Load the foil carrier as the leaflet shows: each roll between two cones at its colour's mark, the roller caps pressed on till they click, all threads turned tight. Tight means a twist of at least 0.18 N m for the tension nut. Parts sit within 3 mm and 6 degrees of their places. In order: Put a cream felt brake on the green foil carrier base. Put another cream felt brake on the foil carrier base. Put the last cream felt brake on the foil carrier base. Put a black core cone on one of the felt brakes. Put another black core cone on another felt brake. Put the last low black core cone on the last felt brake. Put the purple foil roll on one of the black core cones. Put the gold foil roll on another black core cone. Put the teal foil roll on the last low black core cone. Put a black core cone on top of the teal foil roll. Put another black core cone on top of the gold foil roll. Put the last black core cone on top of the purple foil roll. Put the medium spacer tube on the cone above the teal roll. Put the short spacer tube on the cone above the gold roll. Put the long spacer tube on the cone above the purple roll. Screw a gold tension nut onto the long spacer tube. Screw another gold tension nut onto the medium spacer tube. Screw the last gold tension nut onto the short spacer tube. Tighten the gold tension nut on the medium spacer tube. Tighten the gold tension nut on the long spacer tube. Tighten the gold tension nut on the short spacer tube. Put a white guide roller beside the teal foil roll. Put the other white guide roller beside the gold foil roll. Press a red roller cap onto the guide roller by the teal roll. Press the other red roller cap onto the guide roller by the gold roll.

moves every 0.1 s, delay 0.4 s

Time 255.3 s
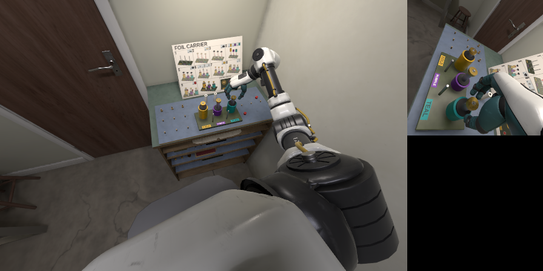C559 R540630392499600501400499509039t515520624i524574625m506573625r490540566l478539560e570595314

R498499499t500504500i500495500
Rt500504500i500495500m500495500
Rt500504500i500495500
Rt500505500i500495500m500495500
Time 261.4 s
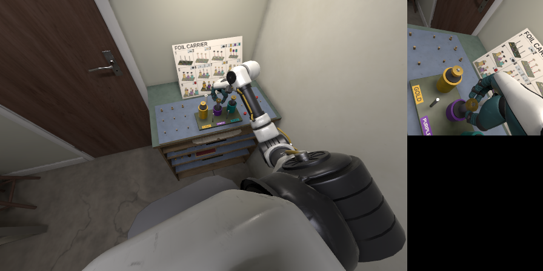C559 R519630387500600500421500561023t515527624i524565625m506565626r490540566l479539559e561610303

Rt502523492i498489496m499488495r500500497
Rm499487496r500500497l501501498
Rl500500498
Rt502523492m500487495r500500497l500500498
Rt502524491i498489496r500500497l500500498
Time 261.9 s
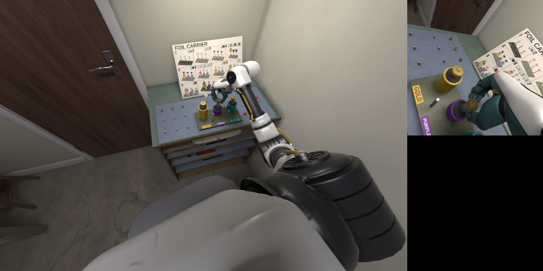C559 R519630387500600499421501561019t516529624i524563625m506564625r490540563l479539557e561610303

R500498499500504500500t502525491i498488496m500487494l500501498
R500498499500512500500t502526491m499486494r499501498l500501498
R500498499500520499500t502528489i498486495m499485493l500501498
R500498499500524499500t503530488m499484493r500501498
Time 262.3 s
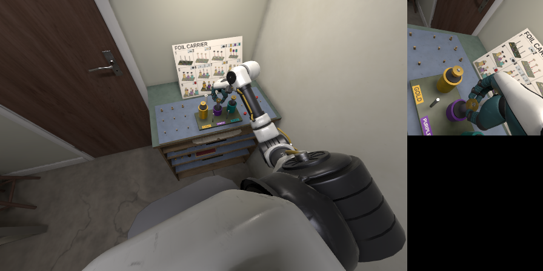C559 R519630387500600500421500561019t516529624i524563625m506563626r491540560l479539555e562610303

R500498499500524499500r500501499l500501499
R500498499501524500500
R500498499501524500500t505530488r500502499
R500498499500524499500
